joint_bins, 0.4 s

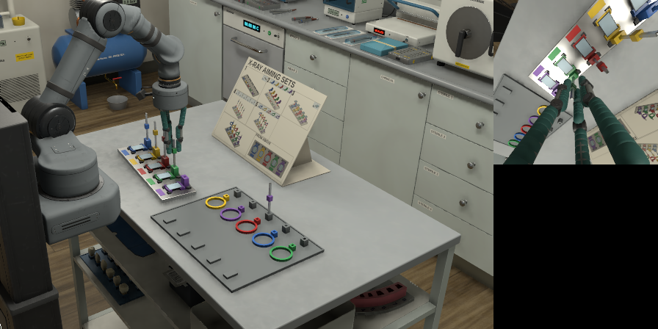R joints -83 76 31 101 -16 56 -1, 454 195 107, 1 -1 -100, 12 99 -1, 20. Torso joints 785. Base. Camera -405 -1285 951, 54 70 -47, 80 -60 2

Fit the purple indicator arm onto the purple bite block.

130 126 123 127 126 136 126 56 128 128 128 128
